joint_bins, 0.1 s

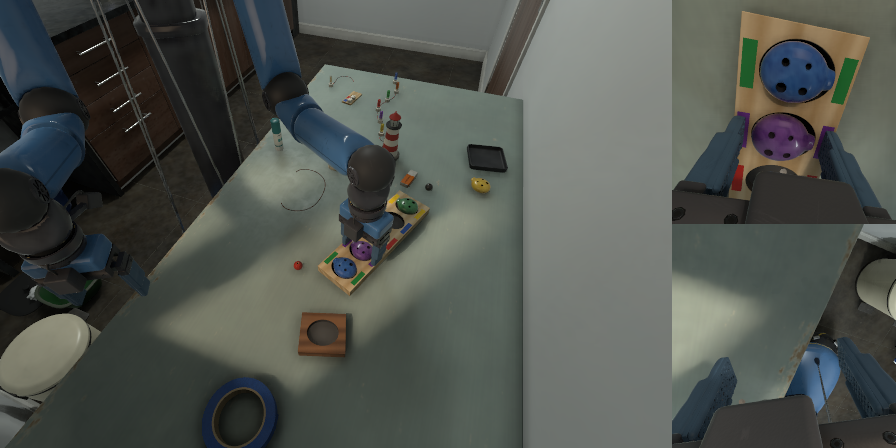R joints -17 29 80 0 -109 17, 576 -65 105, 0 0 -100, 0 -100 0, 94. L joints 22 18 83 0 -102 -74, 514 391 32, 0 0 -100, -79 -62 0, 69. Torso joints 696. Base. Camera 886 267 598, -61 11 -78, 17 99 0

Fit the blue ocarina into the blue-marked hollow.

128 128 128 128 128 128 255 128 128 132 128 124 128 187 128 128 128 128
